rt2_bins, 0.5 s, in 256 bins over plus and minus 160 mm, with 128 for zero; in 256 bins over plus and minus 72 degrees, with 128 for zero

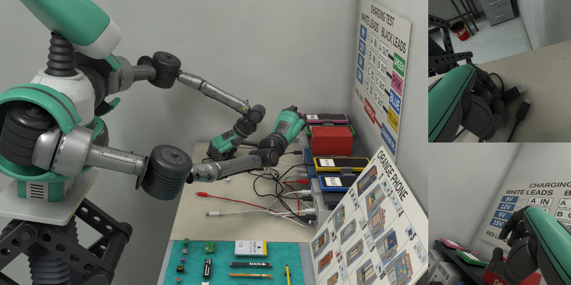R 616 299 188, 39 83 -40, 27 31 91, 7, tips 17 31 106, 18 63 107, 6 43 74, -10 40 66, -21 39 60. L 386 473 -4, -9 26 -96, 96 28 -1, 0, tips 18 -40 105, 19 -54 106, 6 -43 66, -10 -40 59, -21 -40 54. Base. Camera 503 -1185 714, -8 93 -36, 100 8 -2

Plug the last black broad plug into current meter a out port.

0 128 128 128 128 128 128 238 128 128 128 128 128 128 128 128 128 128 128 128 128 128 128 128 128 128 128 128 128 235 128 139 133 126 116 132 128 128 134 128 127 132 128 129 132 128 128 128
